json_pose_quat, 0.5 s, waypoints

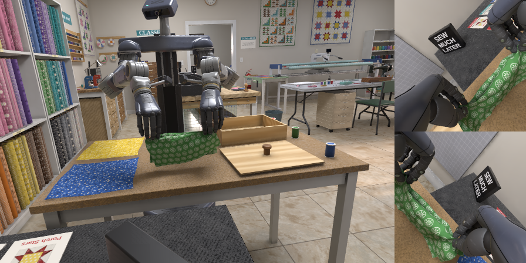R 726 -95 139, 1 0 -100, 97 25 1, 0, tips 15 39 125, 21 52 126, 4 51 127, -12 47 122, -28 49 109. L 730 82 139, 0 0 -100, -96 27 0, 0, tips 15 -40 124, 22 -54 126, 4 -56 125, -12 -48 121, -27 -50 109. Base. Camera 1487 -72 360, -95 15 -28, 17 98 -5
{"right": {"position": [0.726, -0.095, 0.139], "rotation": [0.002, 0.611, 0.791, 0.003], "gripper": 0.000, "thumb": [0.015, 0.039, 0.125], "index": [0.021, 0.052, 0.126], "middle": [0.004, 0.051, 0.127], "ring": [-0.012, 0.047, 0.122], "little": [-0.028, 0.049, 0.109]}, "left": {"position": [0.730, 0.082, 0.139], "rotation": [0.001, -0.605, 0.796, -0.002], "gripper": 0.000, "thumb": [0.015, -0.040, 0.124], "index": [0.022, -0.054, 0.126], "middle": [0.004, -0.056, 0.125], "ring": [-0.012, -0.048, 0.121], "little": [-0.027, -0.050, 0.109]}, "base": [0.000, 0.000, 0.000]}

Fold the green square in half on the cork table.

{"right": {"position": [0.723, -0.098, 0.129], "thumb": [0.016, 0.053, 0.121], "index": [0.020, 0.044, 0.123], "middle": [0.004, 0.046, 0.124], "little": [-0.027, 0.050, 0.109]}, "left": {"position": [0.726, 0.081, 0.129], "thumb": [0.016, -0.048, 0.121], "index": [0.021, -0.046, 0.123], "middle": [0.004, -0.055, 0.124]}}
